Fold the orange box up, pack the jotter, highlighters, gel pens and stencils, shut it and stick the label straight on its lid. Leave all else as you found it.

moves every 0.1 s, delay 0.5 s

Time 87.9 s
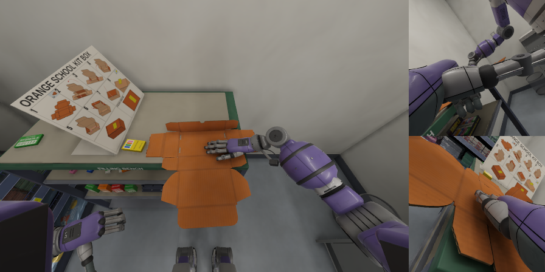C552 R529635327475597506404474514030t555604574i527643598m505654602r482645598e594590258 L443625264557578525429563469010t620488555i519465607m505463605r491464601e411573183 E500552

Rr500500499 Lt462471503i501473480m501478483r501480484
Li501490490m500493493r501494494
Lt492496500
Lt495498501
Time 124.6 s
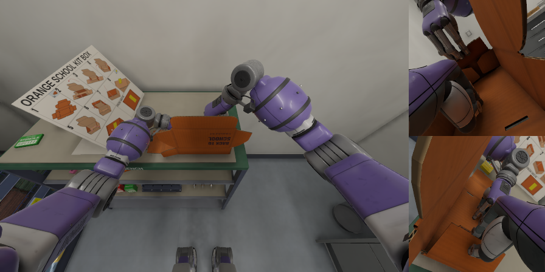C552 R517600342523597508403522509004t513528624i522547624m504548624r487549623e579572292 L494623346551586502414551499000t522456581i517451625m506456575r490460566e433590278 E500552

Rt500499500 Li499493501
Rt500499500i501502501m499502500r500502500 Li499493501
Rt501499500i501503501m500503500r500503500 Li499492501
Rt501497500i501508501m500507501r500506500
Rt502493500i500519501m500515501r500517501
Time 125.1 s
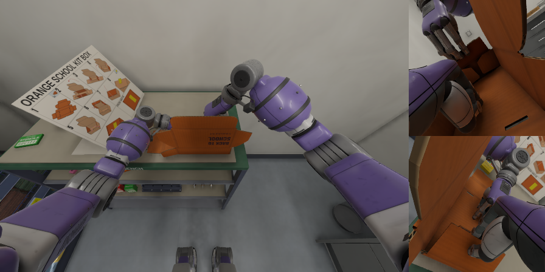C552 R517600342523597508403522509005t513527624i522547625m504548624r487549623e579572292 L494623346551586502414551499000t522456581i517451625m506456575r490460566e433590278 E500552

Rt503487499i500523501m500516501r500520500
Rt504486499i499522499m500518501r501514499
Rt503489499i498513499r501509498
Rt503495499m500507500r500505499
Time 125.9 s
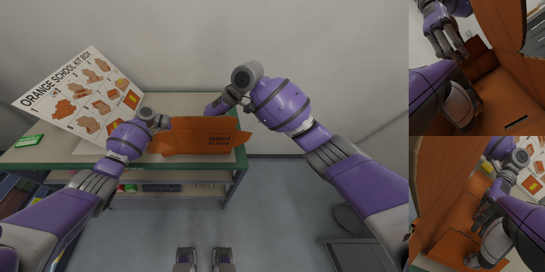C552 R517601341522597507403521508046t515509624i523571626m504569625r487571622e579573291 L494623346551586502414551499000t522456581i517450625m506456575r490460566e433590278 E500552

R504477501499500501500t499505501 Li499495501
R517480500498499507500t499505501
R530485498496498513500t499504500
R538490497495497516500t499504500 Li499496500
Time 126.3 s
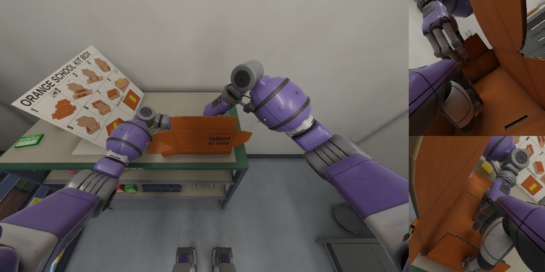C552 R516599341522597507403521508052t517507623i521574625m504574625r488575622e579572292 L494623346550586501414551499000t522456581i517448626m506456575r490460566e433590278 E500552

R541492498495497517500
R551498499497498520500
R564506500498499524500t500502500
R570516501500500525500t500503500
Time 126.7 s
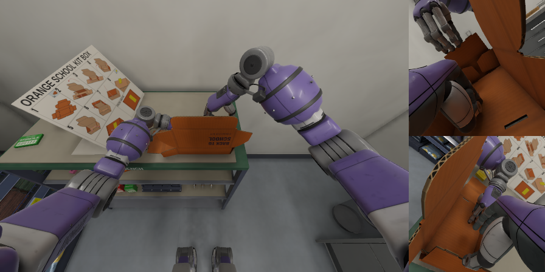C552 R522591341512599505401512506047t516512625i521574625m504574625r488575622e584570291 L494623346551586501414551499000t522456581i517449626m506456575r490460566e433590278 E500552

R570523502500500525500t500504500
R559527501500500522500
R546526501500500517500
R527519501500500510500
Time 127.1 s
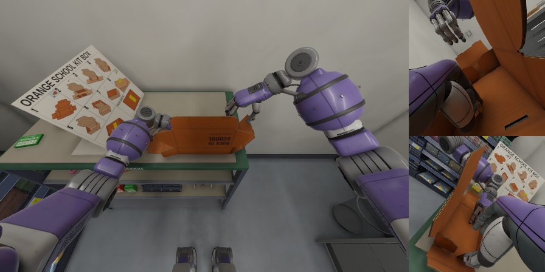C552 R538589340488599501401488503045t515515624i521574625m504574625r488575622e594572283 L494623346551586501414551499000t522456581i517449625m506456575r490460566e433590278 E500552

Rt500501500
Li499495501
R499501500
R499502498501500500500
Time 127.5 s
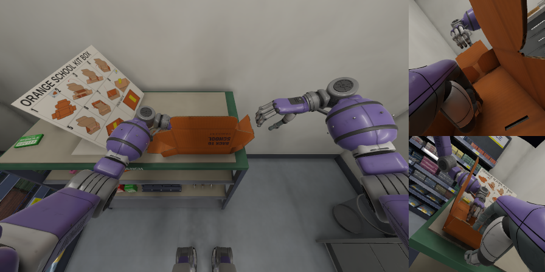C552 R565598340453588502412453503041t515518624i521574625m504574625r488575622e602575271 L494623346551586502414551499000t522456581i517450625m506456575r490460566e433590278 E500552

R495511483507503500500e513510468
R489520464515506500500
R486525450519508501500 Li499496501
R485524449520508501500
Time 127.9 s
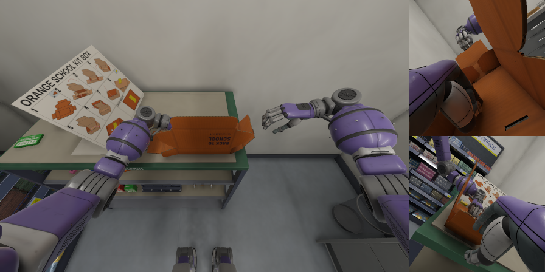C552 R568600340450587502414450503040t515519624i521574625m504574625r488575622e602575271 L494623346551586502414551499000t522456581i517449625m506456575r490460566e433590278 E500552

R484526449521508501500e499513417
R475525457519507501500e487513429 Li499497500
R461526463516506501500e475517441
R448521481510504501500e471519468
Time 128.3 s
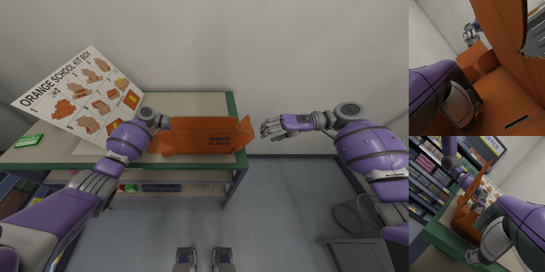C552 R564605330451585517413450501040t515519624i521574625m504574625r488575622e606580258 L494623346551586501414551499000t522456581i517450625m506456575r490460566e433590278 E500552

R442514499504502501500
R445507509 Li499497500
R456503510
R472502511
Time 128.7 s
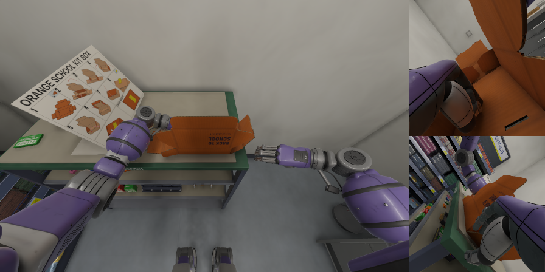C552 R553616311454574548414450495040t515519624i521574625m504574625r488575622e602588220 L494623346551586502414551499000t522456581i517450625m506456575r490460566e433590278 E500552

R489501514
R499501516
R501501516t497500500
R500502514t492500500
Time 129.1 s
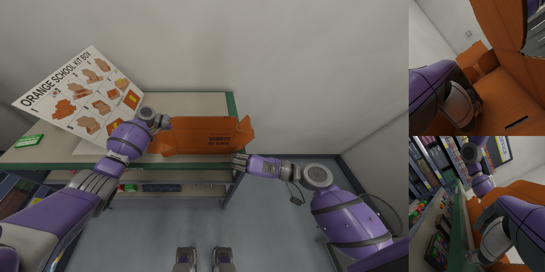C552 R531620312454572552414449495040t515519624i521574625m504574625r488575622e594595221 L494623346551586502414551499000t522456581i517450625m506456575r490460566e433590278 E500552

Rt489498501
R500503503t484497501 Li499496500
R501503495t482497501
R518501490t483496500
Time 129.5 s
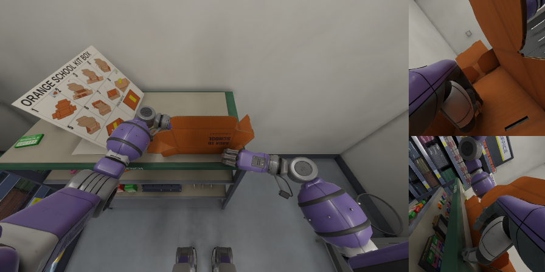C552 R528620316454573551414449495039t523520624i521574625m504574625r488575622e592596225 L494623346551586502414551499000t522456581i517450625m506456575r490460566e433590278 E500552

R544496488t483496499 Li499496501
R562493490500499500500t487496499
R564491494497498500500t502500500
R554485512491496500500t508501501 Li499495501
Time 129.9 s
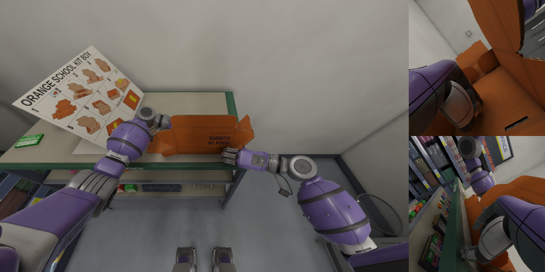C552 R528620315455573551414449496038t522521625i521574625m504574625r488575622e592596225 L494623346551586502414551499000t522456581i517450625m506456575r490460566e433590278 E500552

R542477535483493499500
R530473550478491499500t505501500
R523472553477491499500
R517476548480492499500
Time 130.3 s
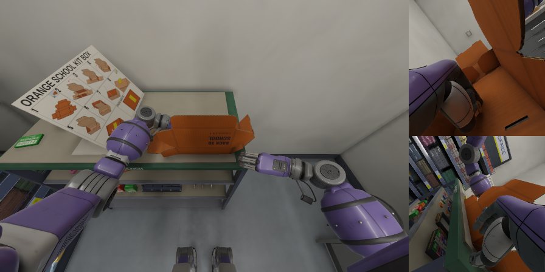C552 R549617311454573550414449495041t506518624i521574625m504574625r488575622e600590219 L494623346551586502414551499000t522456581i517450625m506456575r490460566e433590278 E500552

R514477545482493499500
R511481537486494499500
R506489520492497499500
R502496507
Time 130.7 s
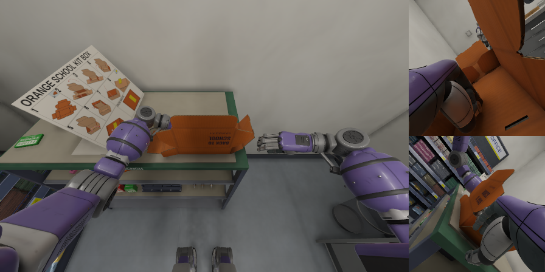C552 R562609324450582527414449499040t514519625i521574625m504574625r488575622e608583238 L494623346551586502414551499000t522456581i517450625m506456575r490460566e433590278 E500552

Li499497500
hold
R499502495503502500500
R495504477509505500500e520509457
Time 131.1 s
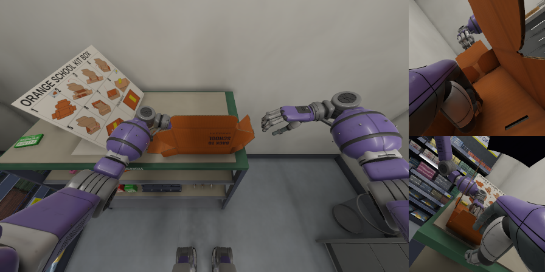C552 R567600339449586502414449502040t515519624i521574625m504574625r488575622e604575268 L494623346551586501414551499000t522456581i517450625m506456575r490460566e433590278 E500552

R490506461514508500500e529508432
R487506453517510500500
R486505453518510500500
R486505455517509501500e498513426
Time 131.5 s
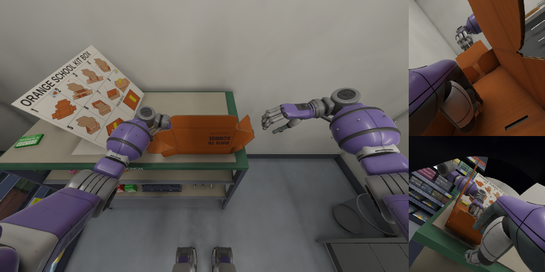C552 R567600339450587503413450503040t515519624i521574625m504574625r488575622e604574269 L494623346551586501414551499000t522456581i517450625m506456575r490460566e433590278 E500552

R481507453517509501500e480521423
R475511450518511500500 Li499496501
R463510465514509500500
R449509489507504500500
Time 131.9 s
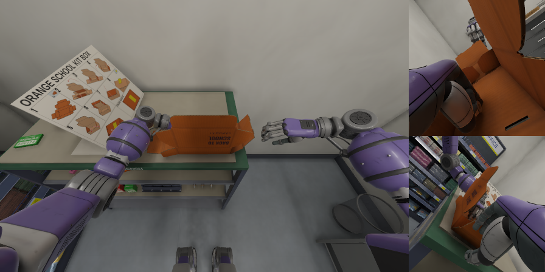C552 R563602325452584525413450503040t515519624i521574625m504574625r488575622e612576247 L494623346551586502414551499000t522456581i517450625m506456575r490460566e433590278 E500552

R444506509 Li499495501
R445505515
R455503513
R464501511
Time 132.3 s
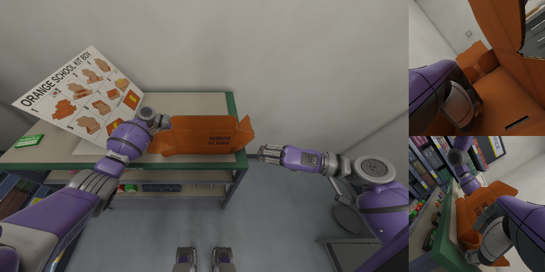C552 R554605306458574552414450503040t515519624i521574625m504574625r488575622e607583215 L494623346551586502414551499000t522456581i517450625m506456575r490460566e433590278 E500552

R478501513
R491501517 Li499496501
R498500518
R500499517
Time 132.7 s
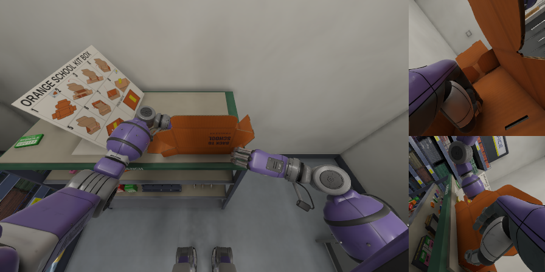C552 R530607310459572556414450502040t515519624i521574625m504574625r488575622e598591217 L494623346551586502414551499000t522456581i517449625m506456575r490460566e433590278 E500552

R500499515 Li499497500
R501500513 Li500498500
R501500509
R501500505 Li499497500
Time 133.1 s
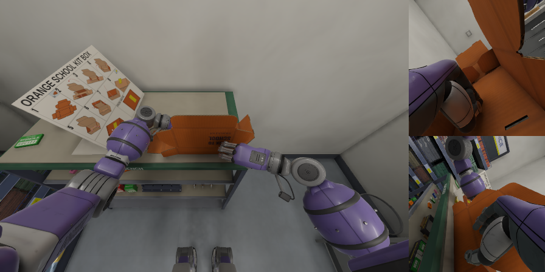C552 R524607315459572556414449502040t515519624i521574625m504574625r488575622e595594223 L494623346551586502414551499000t522456581i517449625m506456575r490460566e433590278 E500552

hold
hold
Rr498501500
hold
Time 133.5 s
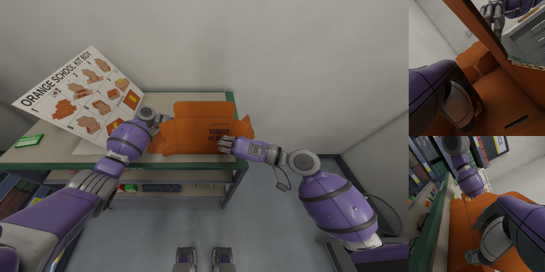C552 R524607320459572555414449502040t515519624i521574625m504574625r488575621e595595230 L494623346551586502414551499000t522456581i517450625m506456575r490460566e433590278 E500552

Rr498502500
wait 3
Rr498502501
hold
Rr498503501
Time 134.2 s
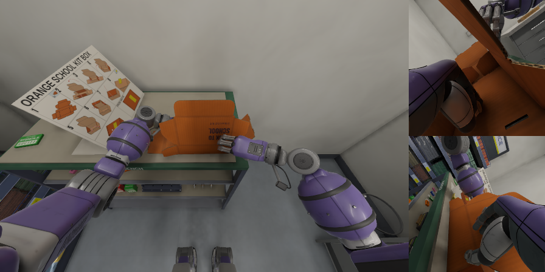C552 R524607321459572555414449502040t515519624i521574625m504574625r488574621e594595230 L494623346551586502414551499000t522456581i517449625m506456575r490460566e433590278 E500552

Rr499503501
hold
hold
Rr499504501 Li500497500
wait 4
Rr500505501
hold
hold
R500500499r499504501 Li499498500
R500501496
R500501494
R500501493r499501500
R500501492r500498499
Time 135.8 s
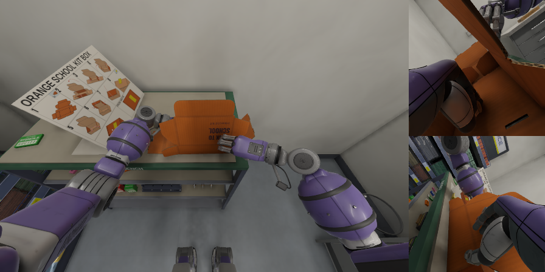C552 R524607321459572555414449502040t515519624i521574625m504574625r488575622e594595230 L494623346551586502414551499000t522456581i517449625m506456575r490460566e433590278 E500552

R500501491r501496499
R500501489
R505502485
R528501481e513487472
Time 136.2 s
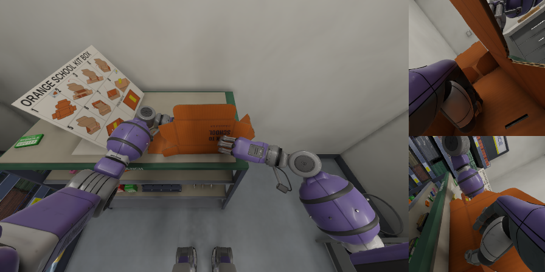C552 R524607319459572556414449502040t515519624i521574625m504574625r487579623e595595229 L494623346551586502414551499000t522456581i517449625m506456575r490460566e433590278 E500552

R553499479e519478464
R568497481
R569494490499499500500
R559493515491495500500
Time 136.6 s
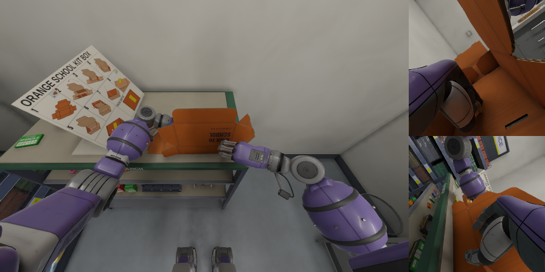C552 R524607314459572556414449502040t515519624i521574625m504574625r488575622e596594225 L494623346551586502414551499000t522456581i517449625m506456575r490460566e433590278 E500552

R545491539484490500500
R532491551481489500500e531476581
R519493548482491500500e518477575
R513493546483491499500e503484574
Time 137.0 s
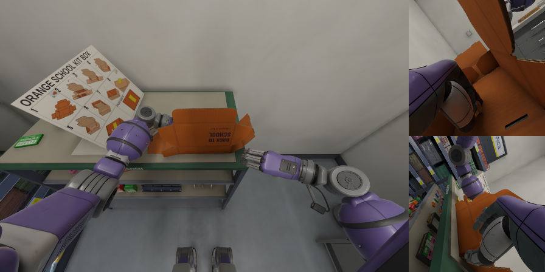C552 R546606306459572555414449502040t515519624i521574625m504574625r488575622e602586212 L494623346551586502414551498000t522456581i517450625m506456575r490460566e433590278 E500552

R510494545483491499500
R510494548483491500500
R508494540486492500500
R504496522493496499500
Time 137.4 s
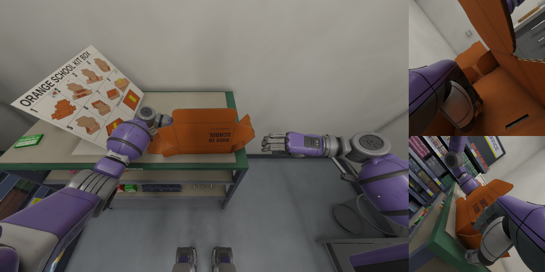C552 R563603322452582530414449502040t515519624i521574625m504574625r488575622e614576238 L494623346551586502414551499000t522456581i517450625m506456575r490460566e433590278 E500552

hold
hold
hold
R483515506500499510500
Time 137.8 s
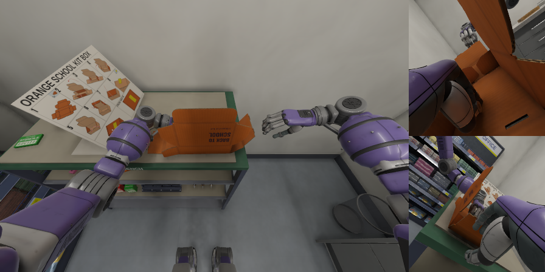C552 R567601338449586503414449502040t515519624i521574625m504574625r488575622e606572268 L494623346551586502414551498000t522456581i517450625m506456575r490460566e433590277 E500552

R468528509500498518500
R466524507500498515500
R475506504
R474492500
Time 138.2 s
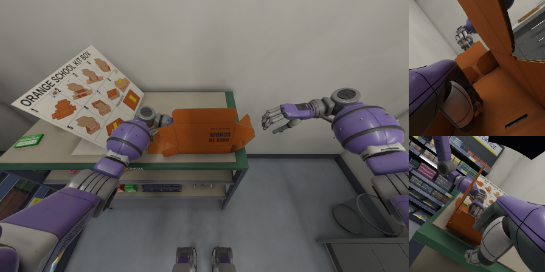C552 R568600340450587502413450503040t515519624i521574625m504574625r488575622e605572271 L494623346551586502414551498000t522456581i517449625m506456575r490460566e433590278 E500552

R468485499
R465485500e499505495
R466490500
R467496499
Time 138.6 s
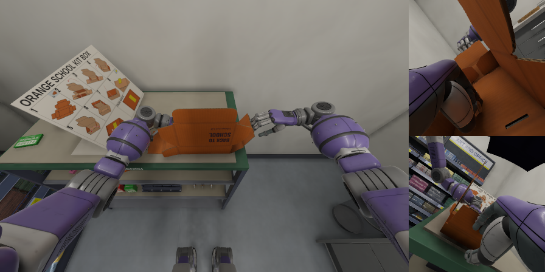C552 R555607342435576500424435501040t515519624i521574625m504574625r488575622e596578274 L494623346551586502414551499000t522456581i517449625m506456575r490460566e433590277 E500552

R469501500
R472504500500500498500
R477506501500500496500i500501500
R482510506500500493500
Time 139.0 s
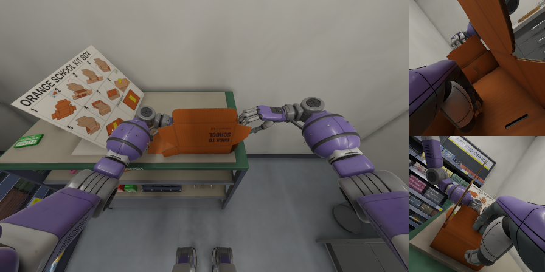C552 R541602342436577501423436501040t515519624i521574625m504574625r488575622e595580273 L494623346551586502414551498000t522456581i517450625m506456575r490460566e433590278 E500552

R487513511500500489500
R492513509500501486500i500502500 Li500497500
R494513505500501484500
R495513501500500482500i499500500
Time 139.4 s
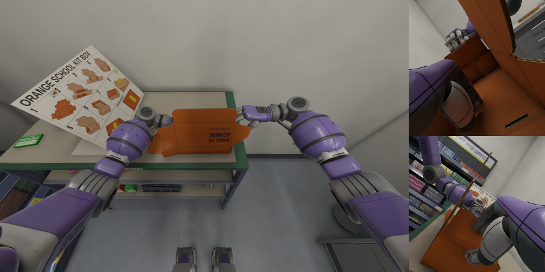C552 R530603342438579500421438501039t515519624i521572625m504574625r488575622e591583274 L494623346551586502414551499000t522456581i517450625m506456575r490460566e433590278 E500552

R495512501500500481500t499502500i500499500
R495513501500500482500t500504500r500495500
R496512501500500484500t500508499i500497500m500498500
R498508501500500489500m500498500e500493506
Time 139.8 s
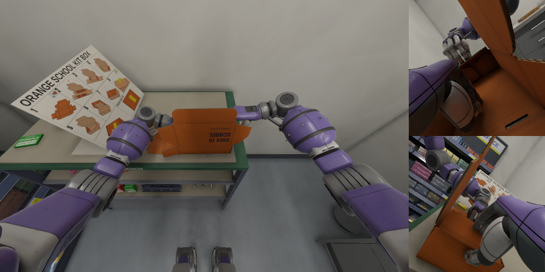C552 R526608345453589500412453501042t515518624i521575625m504575625r488575622e589581278 L494623346551586502414551499000t522456581i517450625m506456575r490460566e433590278 E500552

R499504500t500508499i500497500m500497500r500498500
Rm500498500
Rt500504500i500499500m500499500 Li499497500
Rt500506499m500498499
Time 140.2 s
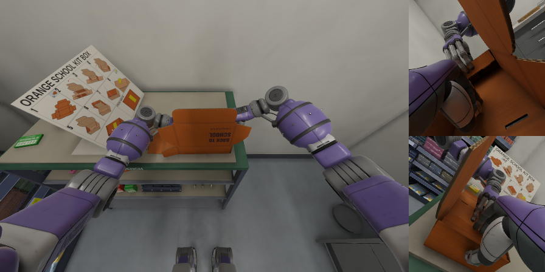C552 R526612345474597501403474501041t515518624i521574625m504575625r488573622e589578280 L494623346551586502414551498000t522456581i517449625m506456575r490460566e433590278 E500552

R499505500499500497500t501509498i500497499
R499508500499500493500t501512498i500495499m500496499r500498500
R500510500500500492500t501512498i500495499
R500509500500500493500m500497500r500497499
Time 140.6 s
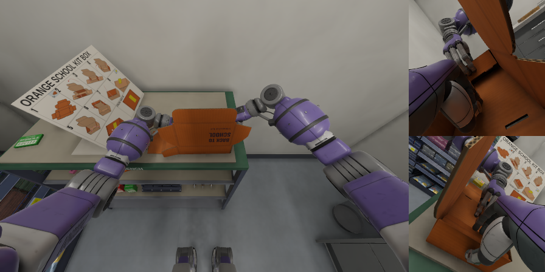C552 R526613345481598501402481501038t515520624i521572625m504573625r488570622e589576282 L494623346551586502414551498000t522456581i517449625m506456575r490460566e433590278 E500552

R501509500499500494500t501512498i500496499m500497500r500497499
R501508500499499495500t501512498i500496500m500497500r500497499
R502507500499499495500t501513497i500495499m500497499
R502506500500500496500t501513497i500494499m500497499r500498500
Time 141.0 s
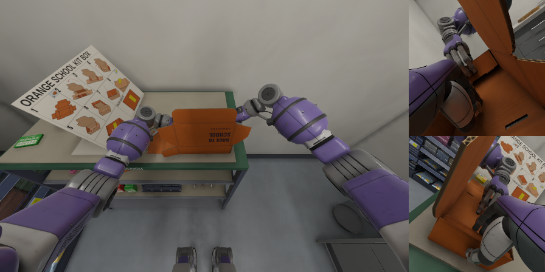C552 R526615345489599501401489502031t515523624i521569625m504570624r488569622e589576283 L494623346551586502414551499000t522456581i517449625m506456575r490460566e433590278 E500552

R502505499500500497500t501513497i500494499m500497500r500498500
R502504499i500494499m500497500r500497500
R502504500t501513497i499492499m500496500r500497499
R502505500t501514496i499491498m500495499r500496499
